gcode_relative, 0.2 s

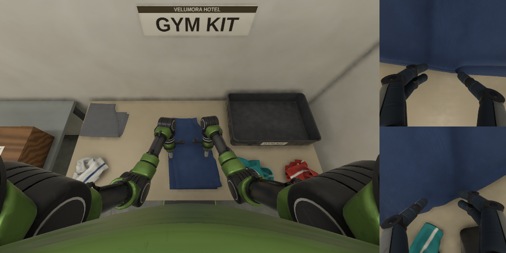R 407 -99 75, 5 -1 -100, 100 -6 5, 58, tips 0 -38 146, 12 37 147, -12 37 147. L 401 111 74, 5 1 -100, -100 -7 -5, 57, tips 0 38 145, 12 -37 147, -12 -37 146. Base. Head 0 64. Camera 95 0 1028, 44 0 -90, 0 -100 0

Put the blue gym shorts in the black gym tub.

T1 G91 G1 X-1.9 Y1.4 Z-3.5 A0.3 B0.7 C1.5 S58.6
T2 G91 G1 X0.7 Y-1.3 Z-3.7 A-0.5 B0.6 C-1.2 S57.8
